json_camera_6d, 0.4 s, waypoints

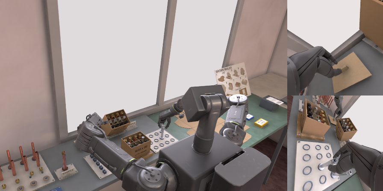R 118 187 1504, -8 88 47, -99 -13 7, 13, tips 13 21 105, 13 58 106, 5 37 62, -8 34 56, -18 33 50. L -326 228 1424, -14 84 53, 67 47 -57, 9, tips 13 -24 105, 13 -54 106, 6 -36 63, -8 -34 56, -18 -33 50. Base. Camera 952, 8 -88 -46
{"right": {"position": [0.118, 0.187, 1.504], "rotation": [-0.126, 0.459, -0.879, -0.989, -0.131, 0.073], "gripper": 0.013, "thumb": [0.013, 0.021, 0.105], "index": [0.013, 0.058, 0.106], "middle": [0.005, 0.037, 0.062], "ring": [-0.008, 0.034, 0.056], "little": [-0.018, 0.033, 0.050]}, "left": {"position": [-0.326, 0.228, 1.424], "rotation": [0.729, -0.274, 0.627, 0.670, 0.473, -0.573], "gripper": 0.009, "thumb": [0.013, -0.024, 0.105], "index": [0.013, -0.054, 0.106], "middle": [0.006, -0.036, 0.063], "ring": [-0.008, -0.034, 0.056], "little": [-0.018, -0.033, 0.050]}, "base": [0.000, 0.000, 0.000]}

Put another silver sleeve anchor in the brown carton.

{"right": {"position": [0.118, 0.188, 1.504], "rotation": [-0.126, 0.459, -0.879, -0.989, -0.124, 0.077], "gripper": 0.000, "thumb": [0.013, 0.030, 0.105], "index": [0.014, 0.047, 0.106], "middle": [0.005, 0.037, 0.061], "ring": [-0.008, 0.034, 0.055], "little": [-0.018, 0.033, 0.049]}, "left": {"position": [-0.326, 0.228, 1.424], "rotation": [0.729, -0.274, 0.627, 0.670, 0.473, -0.573], "gripper": 0.009, "thumb": [0.013, -0.024, 0.105], "index": [0.012, -0.054, 0.106], "middle": [0.006, -0.036, 0.063], "ring": [-0.009, -0.034, 0.055], "little": [-0.018, -0.033, 0.051]}, "base": [0.000, 0.000, 0.000]}
